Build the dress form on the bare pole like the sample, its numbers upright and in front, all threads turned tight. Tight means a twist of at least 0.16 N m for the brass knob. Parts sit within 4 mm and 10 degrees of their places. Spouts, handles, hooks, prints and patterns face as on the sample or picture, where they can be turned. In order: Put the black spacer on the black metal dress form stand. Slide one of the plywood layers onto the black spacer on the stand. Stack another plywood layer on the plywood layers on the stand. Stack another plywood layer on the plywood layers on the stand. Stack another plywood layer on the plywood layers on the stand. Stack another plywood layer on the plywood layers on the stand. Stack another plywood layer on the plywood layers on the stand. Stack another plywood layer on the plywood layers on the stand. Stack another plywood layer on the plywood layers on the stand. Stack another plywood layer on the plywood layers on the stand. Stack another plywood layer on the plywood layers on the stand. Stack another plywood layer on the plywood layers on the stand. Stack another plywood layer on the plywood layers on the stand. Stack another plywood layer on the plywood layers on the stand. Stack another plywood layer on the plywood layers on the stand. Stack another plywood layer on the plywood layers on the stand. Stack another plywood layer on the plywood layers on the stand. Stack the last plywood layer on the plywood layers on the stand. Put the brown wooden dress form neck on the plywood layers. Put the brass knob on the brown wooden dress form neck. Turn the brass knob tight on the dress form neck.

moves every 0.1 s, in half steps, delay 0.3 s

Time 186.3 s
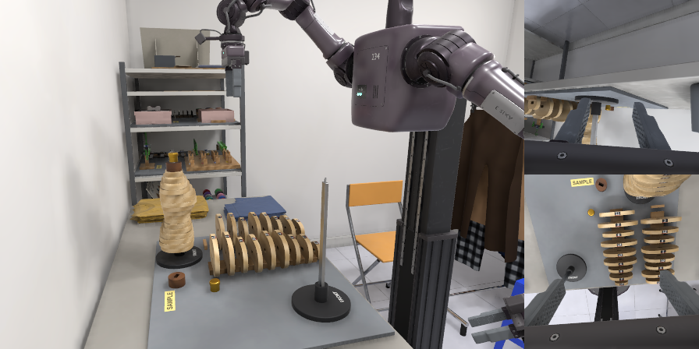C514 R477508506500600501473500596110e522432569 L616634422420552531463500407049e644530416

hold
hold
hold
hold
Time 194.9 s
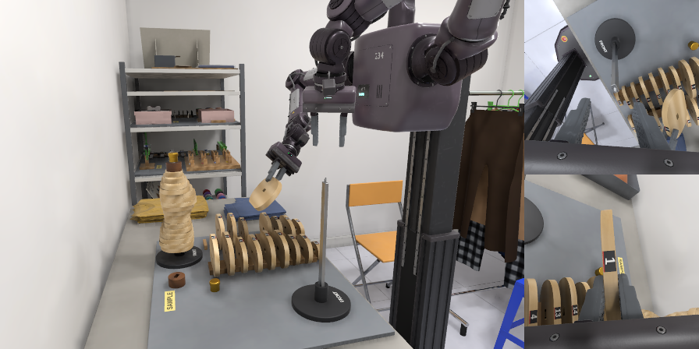C514 R504572514456555428431429488015e534497631 L536535455507597523404500527049e595437405

R550448430485498534500e467594413
R557458435489500535500e486608405
R562466440493502535500e524620412
R570476445495506536500e567628424
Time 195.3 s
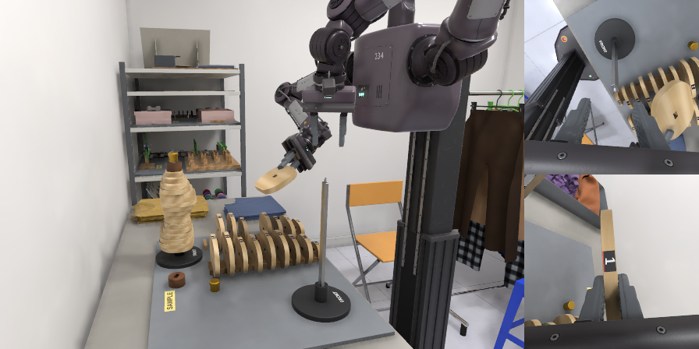C514 R513559496448534422450413496015e523512617 L536535455506597523404500527049e595437405

R575484449497508536500e597620436
R579494454501508534500e614600447
R576502462504508531500e617576457
R558504473503508523500e594548472
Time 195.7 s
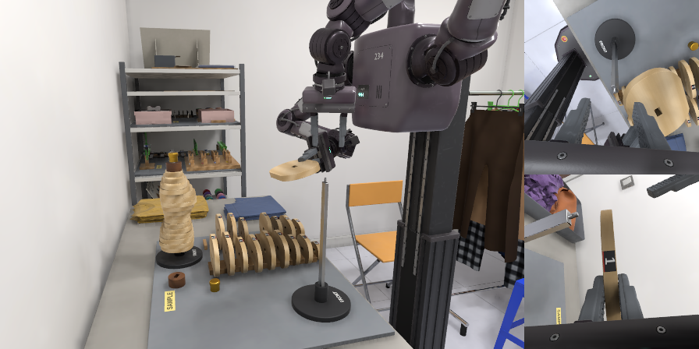C514 R526552482440515421474403502015e528538598 L536535455507597524404500527049e596437405

R536504485502504514500e562524486
R517502494501500508500e529508496
R506500501
hold
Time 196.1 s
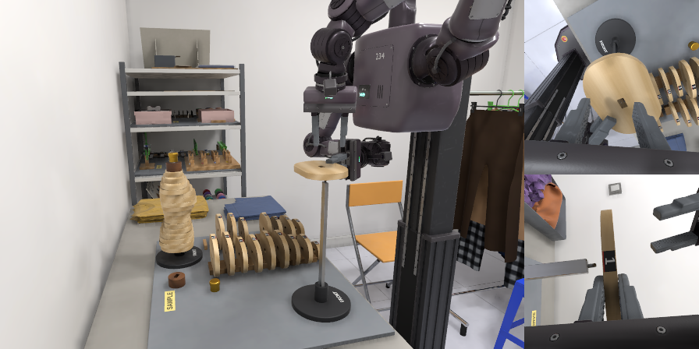C514 R541552473433502426496400500015e552556588 L537535455506597524404500527049e595437405

hold
hold
hold
hold
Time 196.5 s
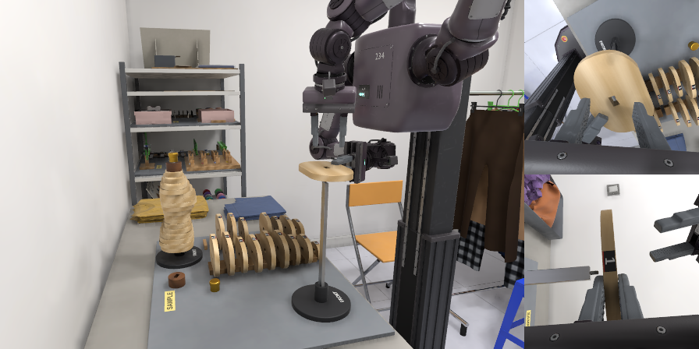C514 R543552472433500426500400500015e556557588 L536535455507597524404500527049e595437405

R501500506
hold
R501498504
hold
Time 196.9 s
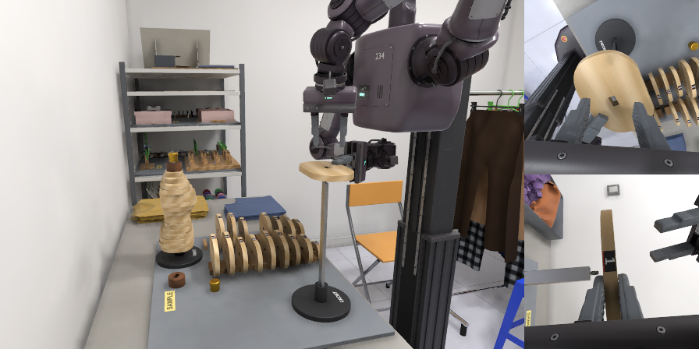C514 R543552472433501426500400500015e556557588 L536535455506597524404500527049e595437405

hold
R502502502
R502508502e513500506
R500516502e519500511
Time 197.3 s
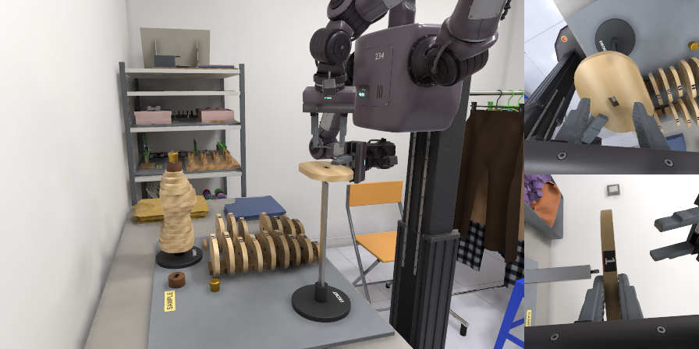C514 R543552473433501426500400500015e556557589 L536535455507597524404500527049e595437405

R499522504e515500510
R499524504
R500528502
R500546502
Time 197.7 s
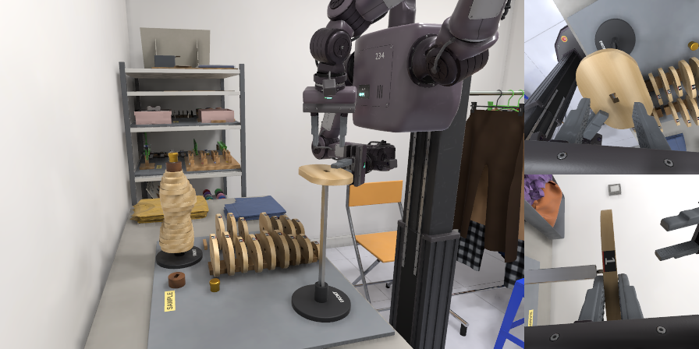C514 R543555473433501426500400500015e558557590 L536535455507597524404500527049e595437405

R502564502
R504582503
R504594503
R502598502e515508478
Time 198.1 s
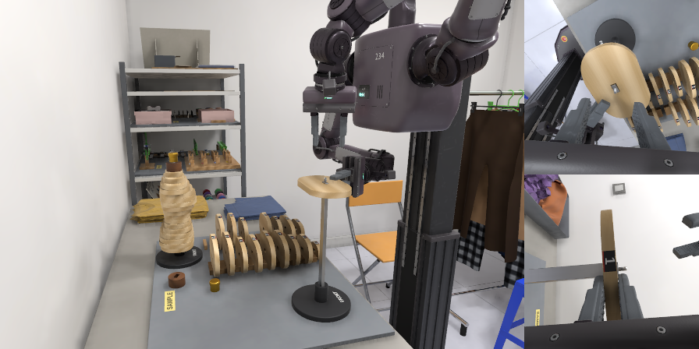C514 R543564473433500426500400500015e560557591 L536535455507597524404500527049e595437405

R502600502e518510472
R502600502e525510467
R502600502e531512462
R502600502e536512454
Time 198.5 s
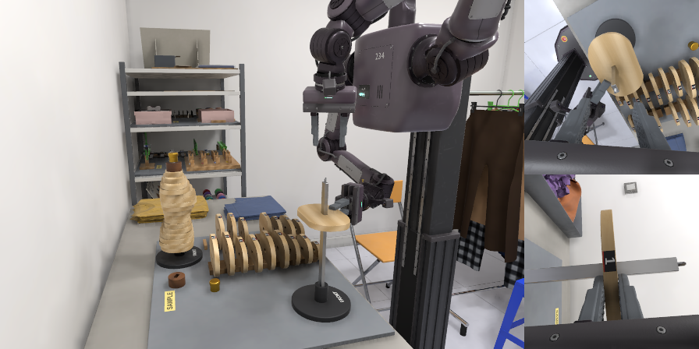C514 R543585473433500426500400500015e563558588 L536535455506597524404500527049e595437405

R502600502e542510443
R500598502
R500592502
R502574502e553496420
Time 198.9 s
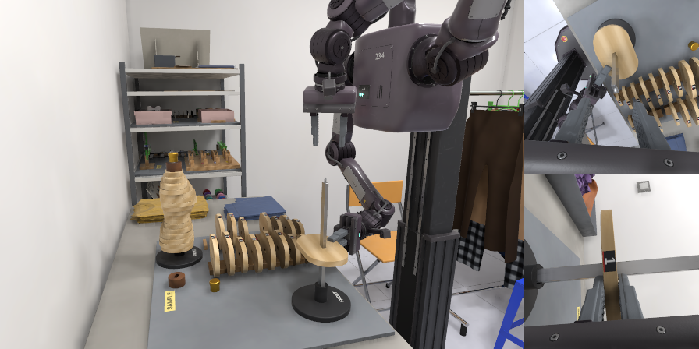C514 R543608473433500426500400500015e570561580 L536535455507597524404500527049e595437405

R502552502502502498510e539492433
R504526503
hold
hold
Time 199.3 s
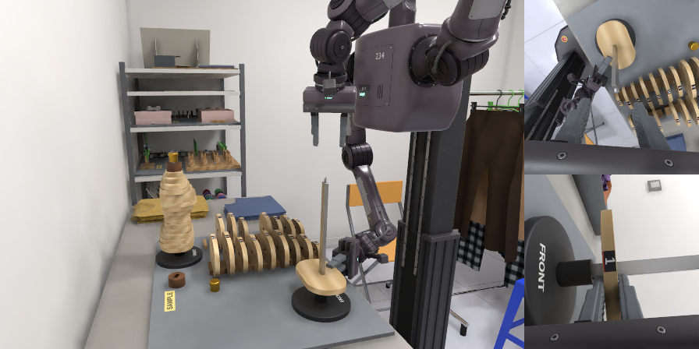C514 R543626473433500426500400501015e582561562 L536535455507597524404500527049e595437405

R499500504
hold
hold
hold
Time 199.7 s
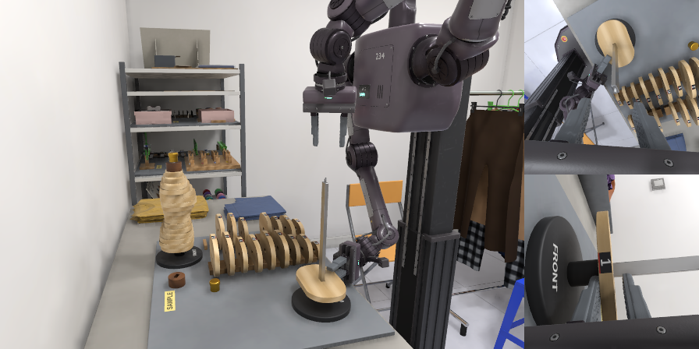C514 R543628473432500426499400500025e584560557 L536535455507597524404500527049e595437405

hold
hold
R497498504
hold
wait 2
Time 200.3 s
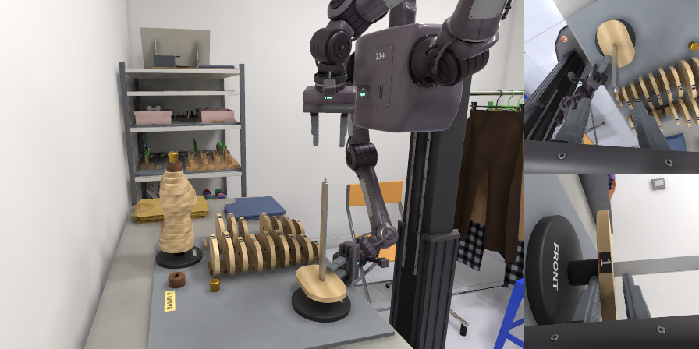C514 R543628473432501426499400500025e584560557 L536535455507597524404500527049e595437405

R511500511500498500500
R523500525500496500500
R533498541500494500500
R534494549500494498500
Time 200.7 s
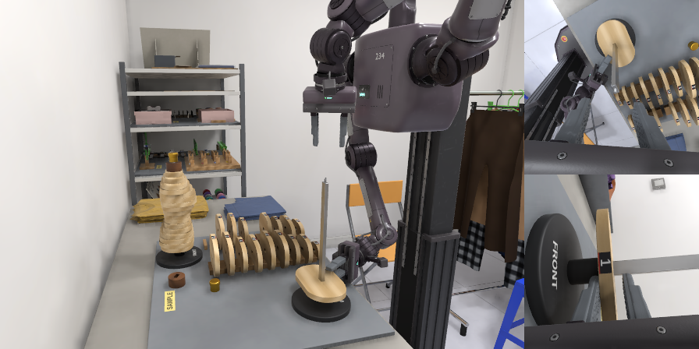C514 R542628473433501426499400500025e584560558 L536535455507597524404500527049e595437405

R514484548504496488500
R488474545505498480500
R472468545508500473500e421482611
R464460542510500469500e418470604
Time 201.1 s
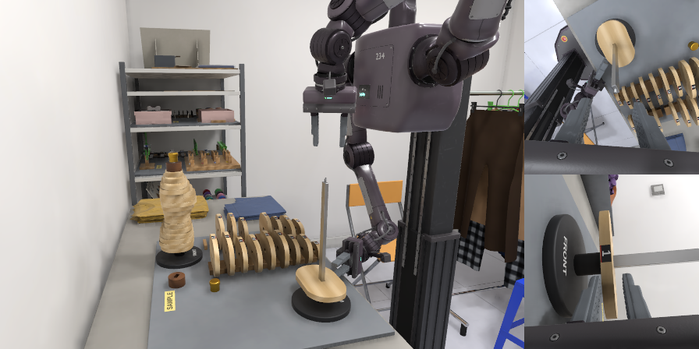C514 R548628480435502424499400499025e583561568 L536535455506597524404500527049e595437405

R460458541510500467500
R460458541510500467500
R459460539508502467500
R453464536508502467500
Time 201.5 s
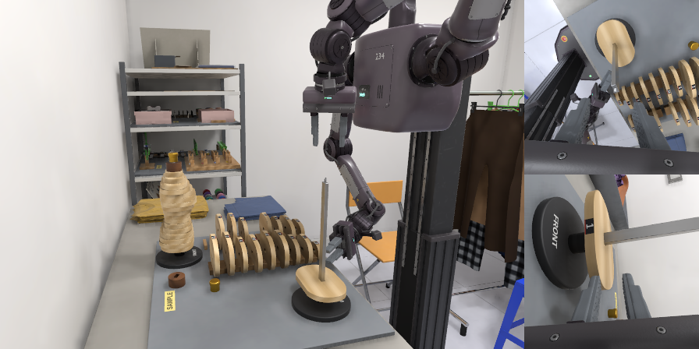C514 R543621490438519424479403493025e568557593 L536535455507597524404500527049e595437405

R449470536508502467500
R445476533510502467500
R441480531511500465500
R439484530509500465500
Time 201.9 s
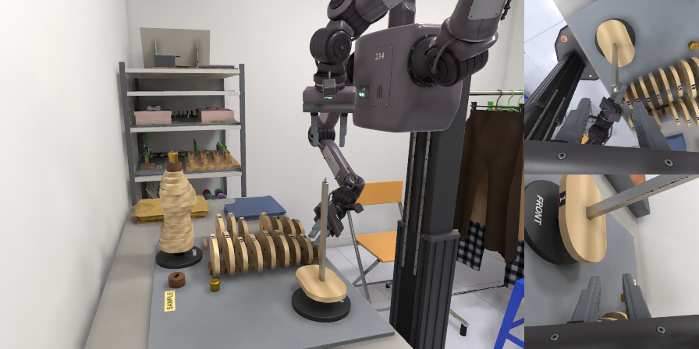C514 R533613499445541427454412485025e555546610 L536535455506597524404500527049e595437405

R436488528508502467500
R434492526510502467500
R430496525510502467500
R426502524511502465500
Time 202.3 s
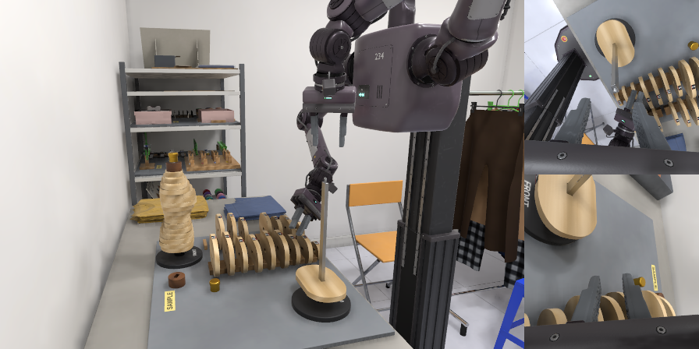C514 R520609506457559432433429480025e545532621 L536535455507597524404500527049e595437405

R424506522511502465500e452480480
R423508520511502465500
R421508520511502465500
R423508520511502465500
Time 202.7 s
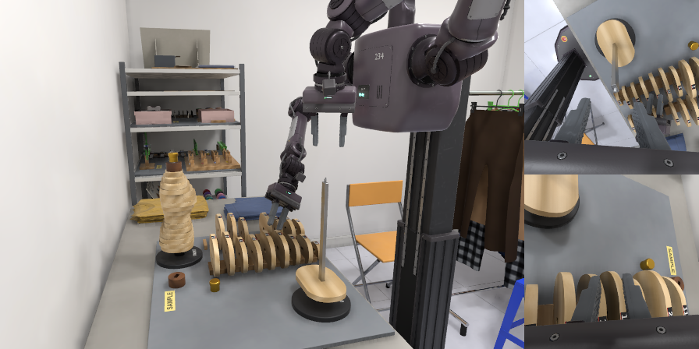C514 R504608512473573437417449477025e537523622 L536535455507597523404500527049e595437405

R423508520513502465500
R423508520513502465500
R431510519512500471500
R441514516513498478500
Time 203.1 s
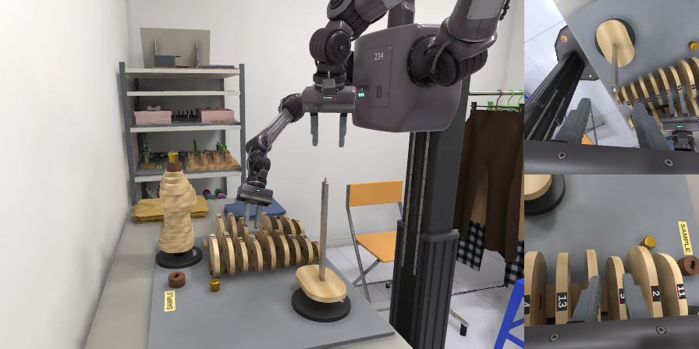C514 R485610516492582443406474476025e526522615 L536535455507597523404500527049e596437405

R464510511512498487500
hold
R503500504
hold
